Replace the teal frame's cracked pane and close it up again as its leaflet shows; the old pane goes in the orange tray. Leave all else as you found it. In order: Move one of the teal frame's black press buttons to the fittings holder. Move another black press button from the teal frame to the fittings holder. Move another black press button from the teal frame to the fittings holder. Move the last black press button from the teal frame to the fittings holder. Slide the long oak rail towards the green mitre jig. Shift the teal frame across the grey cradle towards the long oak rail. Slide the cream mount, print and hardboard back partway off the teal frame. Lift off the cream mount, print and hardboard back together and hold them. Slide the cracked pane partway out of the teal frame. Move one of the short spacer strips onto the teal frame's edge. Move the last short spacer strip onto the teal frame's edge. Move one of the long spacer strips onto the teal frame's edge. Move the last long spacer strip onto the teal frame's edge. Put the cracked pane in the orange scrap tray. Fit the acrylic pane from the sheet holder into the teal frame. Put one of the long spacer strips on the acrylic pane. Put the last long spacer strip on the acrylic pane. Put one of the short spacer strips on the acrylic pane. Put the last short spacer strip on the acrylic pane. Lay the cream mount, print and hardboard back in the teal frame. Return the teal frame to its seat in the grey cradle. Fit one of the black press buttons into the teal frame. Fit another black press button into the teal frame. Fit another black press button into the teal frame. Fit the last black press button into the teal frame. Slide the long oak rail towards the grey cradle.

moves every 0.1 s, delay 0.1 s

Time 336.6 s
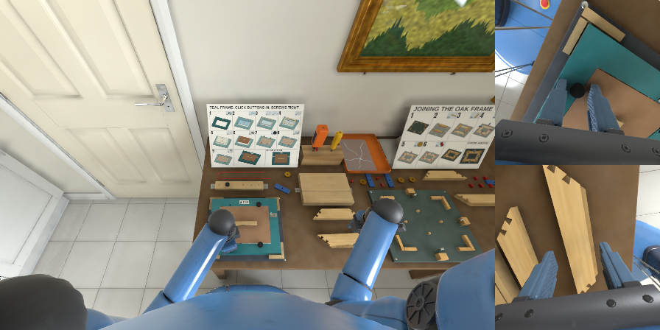C555 R600703310500600500504500400059e554654245 L482706302500600500465501594031e441653234 E500555

L499475505
L498478517
L498487531
L497495542
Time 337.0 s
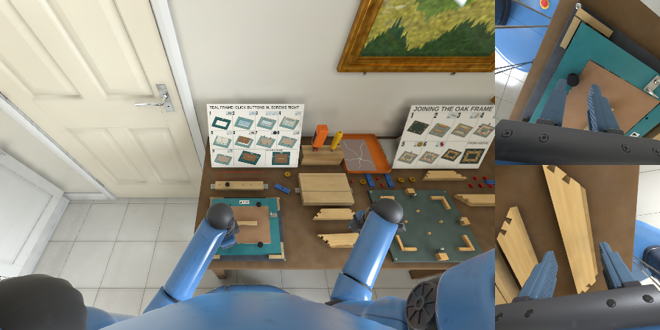C555 R600703310500600500504500400059e554654245 L481698308501600500465500594031e445654241 E500555

L496501549
L496503552
L496503552
L495502551
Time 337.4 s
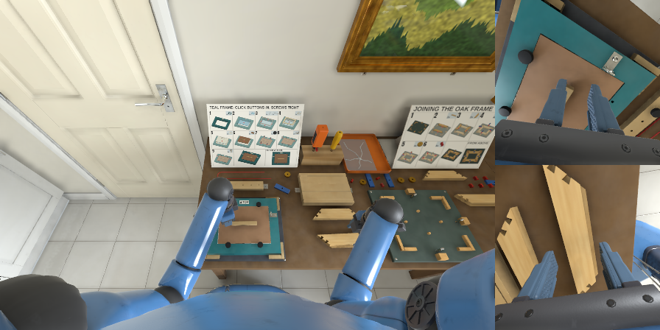C555 R599703310500600500504500400059e554654245 L479698330501600499465501594031e452652259 E500555

L495502550
L496503551
L496503551
L496503550
